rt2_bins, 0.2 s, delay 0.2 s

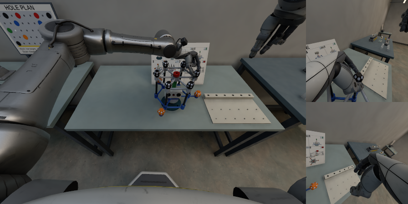R 521 -353 1190, 0 0 -100, 57 -82 0, 44, tips 14 20 134, 26 81 136, 7 81 136, -11 44 71. L 620 -213 1033, -41 -50 -76, -76 65 -2, 19, tips 15 -26 134, 16 -74 136, 7 -49 67, -11 -47 60. Base. Camera 133 0 1363, 64 2 -77, 3 -100 0

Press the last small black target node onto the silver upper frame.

0 128 128 128 128 128 128 146 128 128 128 128 128 128 128 128 128 128 128 128 128 128 128 128 128 128 185 128 128 128 128 128 128 128 128 130 128 128 130 128 128 128
